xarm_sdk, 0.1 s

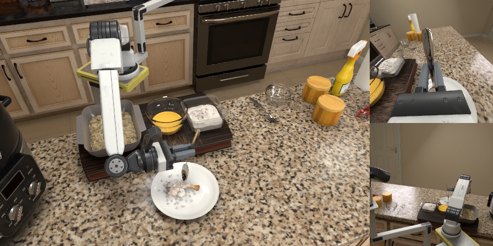R 561 -327 164, 70 71 -7, 72 -70 0, 11. Camera 764 -775 695, -32 67 -66, 90 43 0
arm.set_servo_cartesian([560.6, -326.5, 164.4, -179.0, -85.9, 44.8])
arm.set_gripper_position(137)

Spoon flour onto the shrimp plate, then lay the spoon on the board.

arm.set_servo_cartesian([560.9, -324.7, 171.5, -178.9, -85.1, 44.7])
arm.set_gripper_position(4)
